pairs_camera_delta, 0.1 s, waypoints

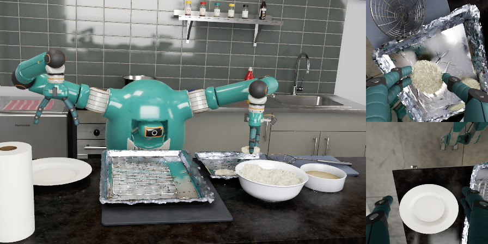R -478 -5 1551, -5 97 24, 98 1 18, 126, tips 0 -75 146, 12 74 147, -12 74 147. L 277 101 1632, -5 97 24, -27 22 -94, 54, tips 0 36 145, 12 -35 146, -12 -35 146. Camera 565, 5 -97 -24

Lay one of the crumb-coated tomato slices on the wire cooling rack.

R: position x=+0 y=+0 z=-1 rotation rx=+0.4 ry=+0.0 rz=+0.1 | L: position x=-51 y=-8 z=-18 rotation rx=+0.3 ry=-1.5 rz=-0.4 grip=-14 thumb thumb_x=+0 thumb_y=-3 thumb_z=+0 index index_x=+0 index_y=+3 index_z=+0 middle middle_x=+0 middle_y=+2 middle_z=+1
